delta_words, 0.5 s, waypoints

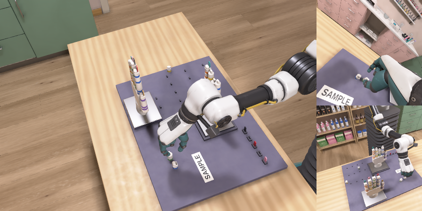R -29 841 529, 1 100 0, -95 1 -31, 14, tips 15 26 124, 15 68 126, 7 43 74, -10 40 66, -21 39 59. Base. Camera 1783, -7 76 65, 100 9 0

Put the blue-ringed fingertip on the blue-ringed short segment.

R left 3 down 61 near 9 cw 4 close 1t500500500i500500500m500500500r500500500l500500499 B500500500
